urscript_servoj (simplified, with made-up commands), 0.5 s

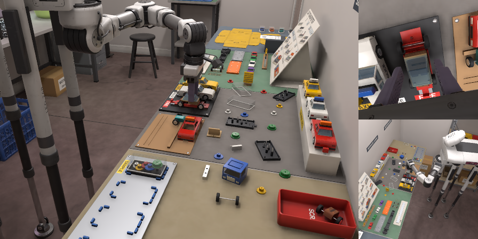R joints -68 93 89 131 88 89 131, 601 16 857, 0 1 -100, -25 -97 -1, 51. Torso joints 588. Base. Camera 560 -1042 1322, -1 88 -47, 100 1 1
servoj([-1.1868, 1.6243, 1.5589, 2.2909, 1.5275, 1.5499, 2.2890])
rq_move(137)
set_torso([0.588])
set_base([0.000, 0.000, 0.0000])

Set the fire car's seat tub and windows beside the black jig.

servoj([-1.1853, 1.6119, 1.5901, 2.2922, 1.5576, 1.5347, 2.2866])
rq_move(183)
